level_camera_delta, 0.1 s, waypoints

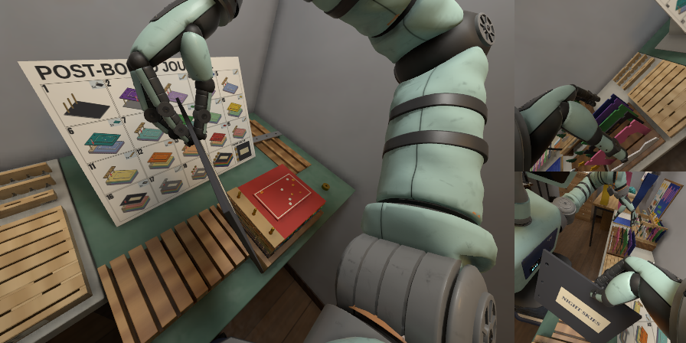R -40 117 164, 38 87 -31, -85 20 -49, 0, tips 13 35 104, 17 47 106, 4 46 105. L -386 179 -73, 0 100 0, 68 0 -73, 81, tips 13 10 103, 18 -89 104, 3 -90 105. Base. Head -44 32. Camera 412, 16 69 71, 98 -22 0

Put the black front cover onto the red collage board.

R521500520499511485500t503520490i499488495m500493496 L499500500500500500500 B500500500
